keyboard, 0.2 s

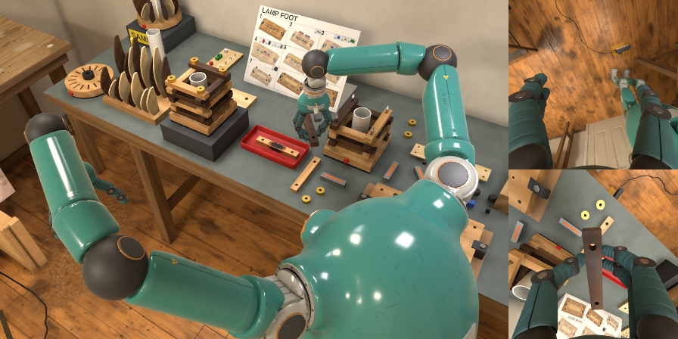R 122 899 991, 0 100 0, -99 0 -11, 18, tips 0 -17 145, 12 18 146, -12 18 146. L -392 754 601, 0 100 1, 84 -1 54, 126, tips 0 75 145, 12 -74 147, -12 -74 147. Base. Camera 1112, -4 73 69, 100 5 0

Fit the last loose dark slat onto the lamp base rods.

R> d42 r5 w12 q13 x15
